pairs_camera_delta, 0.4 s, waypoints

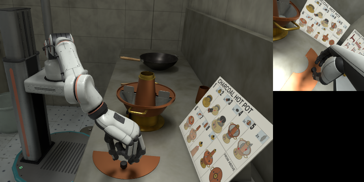R -46 230 788, -4 91 41, 100 7 -6, 34, tips 21 39 176, 34 94 178, 9 94 178, -14 57 94, -30 55 85. Base. Camera 593, 4 -91 -41

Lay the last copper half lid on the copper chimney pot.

position x=-2 y=+27 z=+13 grip=+1 thumb thumb_x=+0 thumb_y=+0 thumb_z=+0 index index_x=+0 index_y=+0 index_z=+0 middle middle_x=+0 middle_y=+0 middle_z=+0 ring ring_x=+0 ring_y=+0 ring_z=-1 little little_x=+0 little_y=+0 little_z=+0
